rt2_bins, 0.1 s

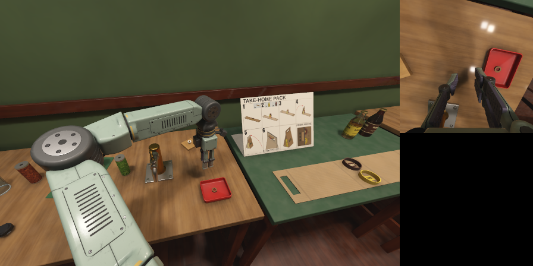R 673 -141 884, -1 0 -100, -98 -18 1, 36. Base. Camera 241 -19 1362, 78 -18 -60, -22 -98 0

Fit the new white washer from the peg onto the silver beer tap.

0 145 131 129 129 128 133 179 128 128 128
